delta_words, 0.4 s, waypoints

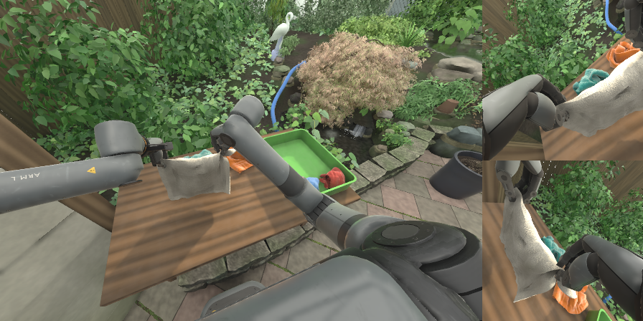R -69 415 430, 0 100 0, -70 0 72, 1, tips 19 42 122, 25 61 125, 6 57 124, -13 54 121. L -268 413 369, 0 100 0, 25 0 -97, 2, tips 17 -41 121, 25 -59 124, 6 -60 125, -13 -53 121. Base. Camera 683, 0 73 68, 100 0 0

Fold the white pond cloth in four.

R left 2 up 32 away 3 ccw 3 close 1t501519491i499484494m500496497r500500500 L left 2 up 32 near 1 ccw 1 close 2t503481492i499515494m500506497r500499500 B500500500
